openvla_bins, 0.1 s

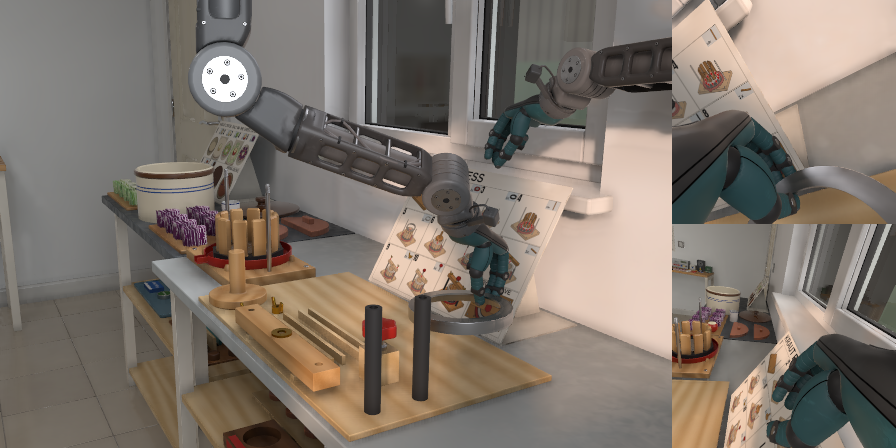R 289 -120 1210, -43 84 34, -9 -41 91, 20, tips 15 29 124, 23 64 125, 6 64 126, -10 40 66. L 246 118 1108, -1 97 22, -71 15 -69, 12, tips 15 -33 124, 24 -59 125, 7 -60 126, -10 -43 56. Base. Camera 466, 0 -97 -22

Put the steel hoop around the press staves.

128 128 128 128 128 128 53 128 128 128 128 128 128 128 128 128 128 128 128 128 128 128 128 128 128 0 128 128 128 128 128 128 128 128 128 128 128 128 138 141 131
